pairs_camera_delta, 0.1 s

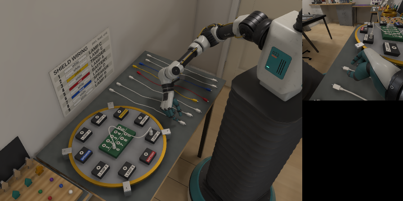R 137 82 1447, 52 78 35, -52 62 -59, 13, tips 15 27 125, 15 67 125, 7 44 74, -10 40 66, -21 40 59. Base. Camera 1142, 0 -69 -72

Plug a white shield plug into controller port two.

position x=+10 y=+16 z=+8 rotation rx=+0.0 ry=+0.3 rz=+0.4 thumb thumb_x=+0 thumb_y=+0 thumb_z=+0 index index_x=+0 index_y=-1 index_z=+0 middle middle_x=+0 middle_y=-1 middle_z=+0 ring ring_x=+0 ring_y=+0 ring_z=+0 little little_x=+0 little_y=+0 little_z=-1 | base forward=+0 left=+0 turn_left=+0.0
